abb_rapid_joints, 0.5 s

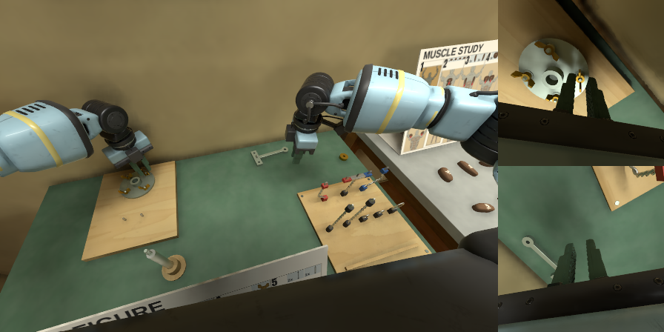R joints 116 41 -95 95 -93 83 -24, 543 -218 101, 0 0 -100, -98 21 0, 17. L joints 114 33 -102 67 92 -75 72, 625 266 42, -1 0 -100, 61 -79 -1, 17. Torso joints 368. Base. Head -10 52. Camera 202 -13 531, 61 -11 -79, -17 -98 0
T_ROB_R: MoveAbsJ [116.3,41.1,-94.8,94.9,-93.0,83.0,-23.9], vmax, fine, tool0;
T_ROB_R: g_MoveTo 17.0;
T_ROB_L: MoveAbsJ [114.1,32.6,-101.7,66.5,91.6,-75.2,71.8], vmax, fine, tool0;
T_ROB_L: g_MoveTo 16.6;
Set_torso [368.3];
Set_base [0.0,0.0,0.0];
Set_head [-9.9,52.0];

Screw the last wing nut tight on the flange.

T_ROB_L: MoveAbsJ [113.4,32.8,-100.8,66.3,91.2,-75.4,58.9], vmax, fine, tool0;
T_ROB_L: g_MoveTo 0.0;
